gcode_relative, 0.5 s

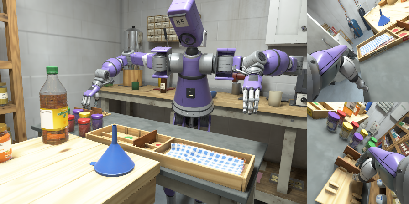R 272 -548 50, 0 0 -100, 97 -25 0, 28, tips 15 25 124, 21 68 125, 4 68 125, -13 68 122. L 492 268 162, 9 -1 -100, -99 11 -9, 96, tips 15 12 123, 21 -106 124, 4 -106 125, -12 -107 121. Base. Camera 1385 151 333, -94 -27 -18, -28 96 3

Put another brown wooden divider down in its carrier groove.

T1 G91 G1 X-0.2 Y0.2 Z-1.0 A0.0 B0.0 C0.0 S17.0
T1 M100 (thumb) 0.0 5.9 0.0
T1 M100 (index) 0.0 -3.9 0.0
T1 M100 (middle) 0.0 -5.4 0.0
T1 M100 (ring) 0.0 -5.1 0.0
